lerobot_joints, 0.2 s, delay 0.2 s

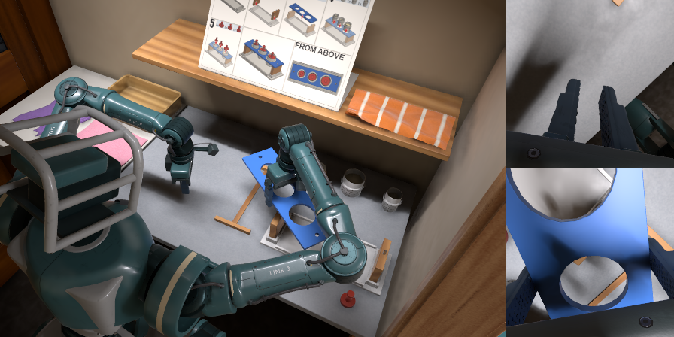R joints 113 57 -97 103 106 -100 -7, 438 -276 172, -1 0 -100, -81 59 1, 99. L joints 111 17 -95 107 -70 85 24, 361 2 135, -1 0 -100, -90 -43 0, 20. Torso joints 297. Base. Camera -222 -481 1012, 62 29 -73, 45 -89 3
{"right_j1.pos": 113.3, "right_j2.pos": 56.7, "right_j3.pos": -96.6, "right_j4.pos": 102.7, "right_j5.pos": 105.7, "right_j6.pos": -100.0, "right_j7.pos": -7.5, "right_grip.pos": 90, "left_j1.pos": 111.3, "left_j2.pos": 16.9, "left_j3.pos": -95.2, "left_j4.pos": 106.7, "left_j5.pos": -69.9, "left_j6.pos": 85.4, "left_j7.pos": 23.6, "left_grip.pos": 18, "t1.pos": 297.4, "forward.pos": 0.0, "left.pos": 0.0, "turn_left.pos": 0.0}

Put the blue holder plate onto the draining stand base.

{"right_j1.pos": 112.2, "right_j2.pos": 65.9, "right_j3.pos": -97.3, "right_j4.pos": 100.3, "right_j5.pos": 101.6, "right_j6.pos": -101.6, "right_j7.pos": -36.2, "right_grip.pos": 81, "left_j1.pos": 111.3, "left_j2.pos": 16.9, "left_j3.pos": -95.2, "left_j4.pos": 106.7, "left_j5.pos": -69.9, "left_j6.pos": 85.5, "left_j7.pos": 23.6, "left_grip.pos": 18, "t1.pos": 297.4, "forward.pos": -0.1, "left.pos": 0.1, "turn_left.pos": 0.0}
